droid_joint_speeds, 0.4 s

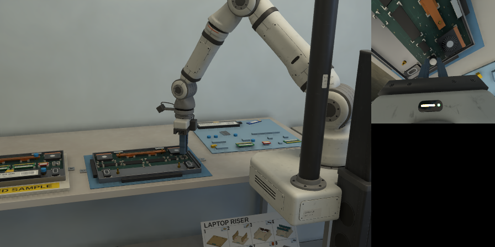R joints -40 40 109 0 31 -20, 447 327 866, 0 0 -100, 86 -50 0, 19. Torso joints 537. Base. Camera -994 756 1430, 91 -28 -30, -28 -96 1

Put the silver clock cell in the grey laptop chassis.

[0.00, 0.02, 0.00, 0.00, -0.02, 0.00, 0.89, 0.000, 0.000, 0.000, 0.000]
